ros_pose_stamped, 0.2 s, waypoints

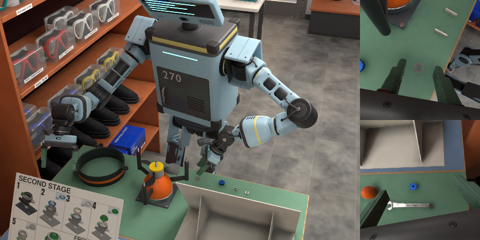R 671 -217 195, 55 22 -81, 38 -93 0, 110. L 272 193 63, 24 -47 -85, -89 -45 0, 46. Base. Camera 1529 845 1259, -71 -43 -56, -51 86 -1
right_pose: {position: {x: 0.6709, y: -0.2166, z: 0.1950}, orientation: {x: -0.933, y: -0.182, z: -0.305, w: 0.061}}
right_gripper: {position: 0.1100}
left_pose: {position: {x: 0.2722, y: 0.1930, z: 0.0626}, orientation: {x: 0.818, y: -0.505, z: 0.236, w: 0.144}}
left_gripper: {position: 0.0461}
base: {forward: 0.0000, left: 0.0000, turn_left: 0.000}

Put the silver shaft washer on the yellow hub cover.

right_pose: {position: {x: 0.6703, y: -0.2171, z: 0.1944}, orientation: {x: -0.932, y: -0.182, z: -0.306, w: 0.067}}
left_pose: {position: {x: 0.2694, y: 0.1937, z: 0.0466}, orientation: {x: 0.816, y: -0.506, z: 0.238, w: 0.148}}
base: {forward: 0.0001, left: -0.0001, turn_left: 0.000}
